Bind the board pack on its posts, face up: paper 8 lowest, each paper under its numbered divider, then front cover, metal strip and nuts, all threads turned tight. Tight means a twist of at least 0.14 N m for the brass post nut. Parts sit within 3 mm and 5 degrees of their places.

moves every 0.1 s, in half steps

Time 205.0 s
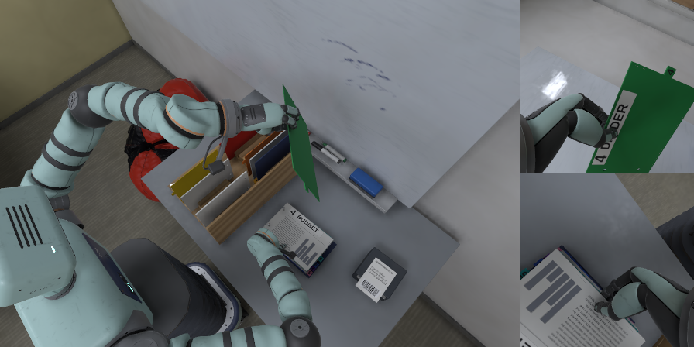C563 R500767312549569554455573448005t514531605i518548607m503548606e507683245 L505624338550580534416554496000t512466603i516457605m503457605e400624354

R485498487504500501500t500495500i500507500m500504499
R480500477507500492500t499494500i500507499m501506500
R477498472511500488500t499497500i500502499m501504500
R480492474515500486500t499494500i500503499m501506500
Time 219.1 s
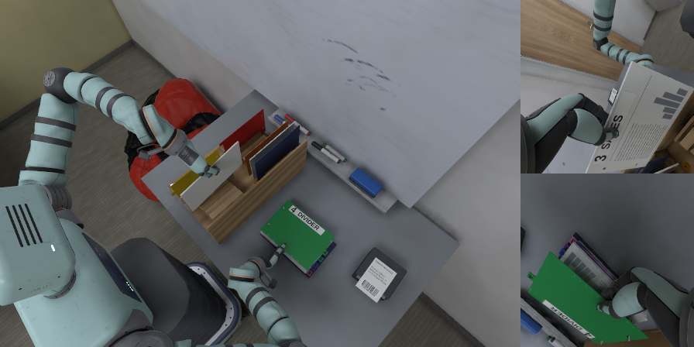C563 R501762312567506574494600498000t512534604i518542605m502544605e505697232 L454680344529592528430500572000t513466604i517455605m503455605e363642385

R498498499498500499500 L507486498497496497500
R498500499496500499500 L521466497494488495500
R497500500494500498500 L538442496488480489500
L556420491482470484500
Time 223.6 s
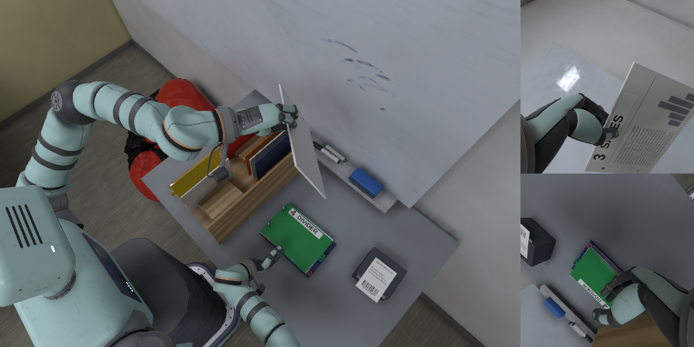C563 R498743307574494567506600502023t513522604i518557605m503556605e506694228 L505623338555575536423563486000t513466604i517455605m504454605e396618351

R520428528535514457500
R522428530534512455500e490526526
R523426531531512453500e492520530
R523426531531512453500e492518533
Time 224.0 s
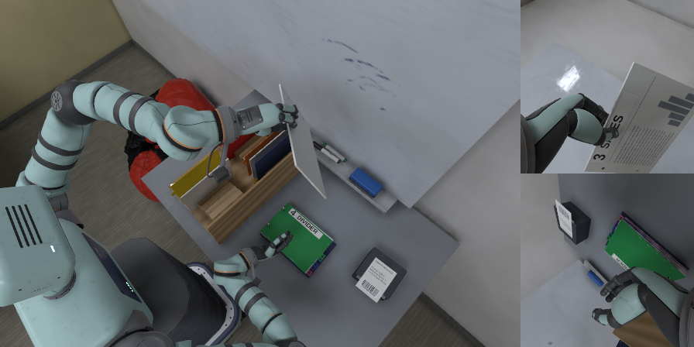C563 R503728312572458555536591522023t513522604i518557605m503556605e504700233 L505623338555575536423563486000t513466604i517455605m504454605e396618351

R523428531528512453500
R525426530527512451500
R525426530527512451500
R526426531524512452500
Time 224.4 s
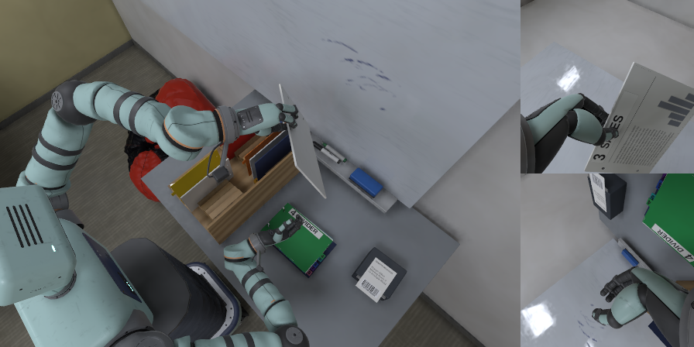C563 R510709319552422535571562534023t513522604i518557605m503556605e503702241 L505623338555575536423563486000t513466604i517455605m504454605e396618351

R526426531522512450500
R526424531521512449500e499478547
R526424531518512449500e500470548
R527424529517512451500e499470547
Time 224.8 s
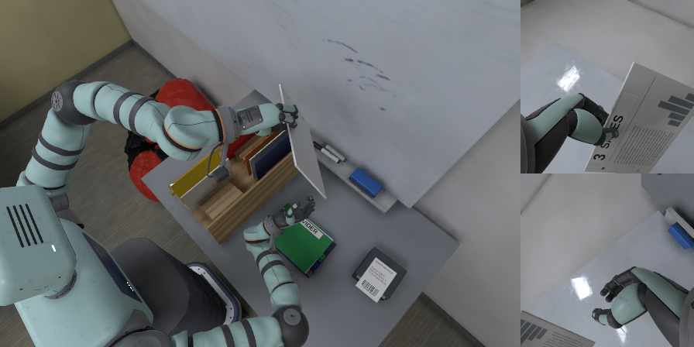C563 R515695325523405519590529534023t513522604i518557605m503556605e503697250 L505623338555575536423563486000t513466604i517455605m504454605e396618351

R527422529515512449500e495470546
R529420528514512448500e493468547
R529420528512512450500e491466550
R527420527509512450500
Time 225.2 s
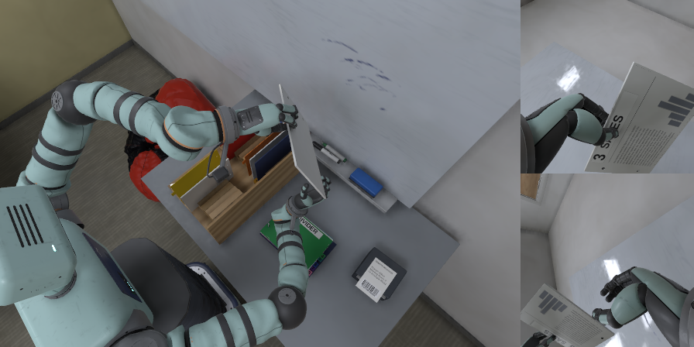C563 R520678331485401508596488526023t513522604i518557605m503556605e501690260 L505623338555575536423563486000t513466604i517455605m504454605e396618351

R523420525507512453500
R514424523506510460500
R498430514504506474500
R483438507501504490500
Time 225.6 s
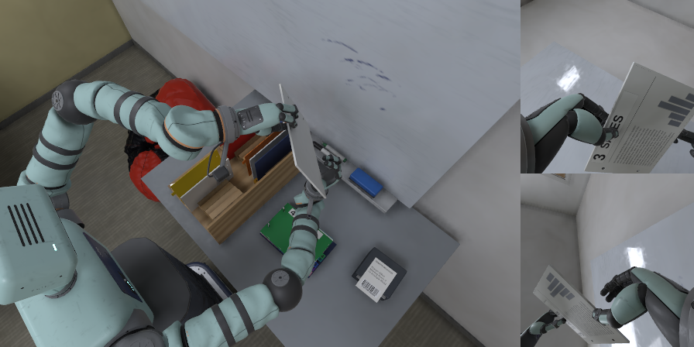C563 R522660336456410505589457517023t513522604i518557605m503556605e499683269 L505623338555575536423563486000t513466604i517455605m504454605e396618351

R479448503
R482458500500500500500t500502500i500498500m500498500
R484470500t500504500i500496500m500496500
R489480501m500496500
